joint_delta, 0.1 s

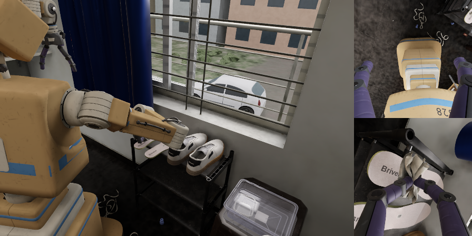R joints 48 50 -56 116 -54 -59 117, 482 -291 584, 64 -1 -77, 77 -1 64, 0, tips 0 -8 147, 0 8 148. L joints 166 -13 -141 72 -32 81 -81, 405 54 962, 0 0 -100, 0 -100 0, 126, tips 0 75 146, 0 -74 147. Torso joints 248. Base. Camera -508 -573 1268, 87 9 -48, 12 -99 3

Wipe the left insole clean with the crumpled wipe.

R517467489478500501479500t500526485i500463476 L499500500499500500500500 B502499480
